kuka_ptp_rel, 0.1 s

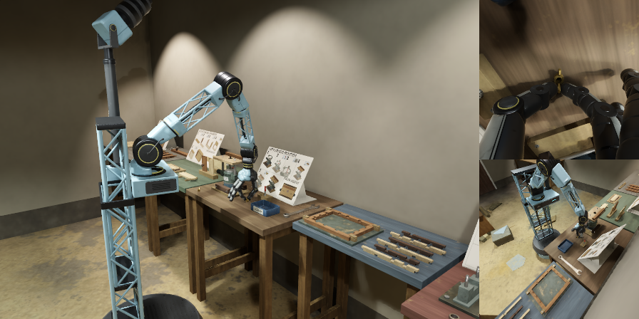R joints 5 50 25 109 -36 34 -123, 641 151 866, -7 -2 -100, -98 20 6, 2, tips 0 -14 176, 30 100 174, 0 11 179, -30 100 174. Torso joints 591. Base. Camera -163 -1633 1564, 38 89 -23, 92 -39 -1

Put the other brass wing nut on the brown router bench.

PTP_REL {A1 0.11, A2 -0.23, A3 0.15, A4 0.07, A5 0.11, A6 0.18, A7 -0.07}
GRIP(6.9)
SET_thumb({thumb_x 0.0, thumb_y -2.3, thumb_z -0.1})
SET_index({index_x 0.0, index_y 1.2, index_z -0.6})
SET_middle({middle_x 0.0, middle_y 2.3, middle_z 0.0})
SET_ring({ring_x 0.0, ring_y 1.2, ring_z -0.6})
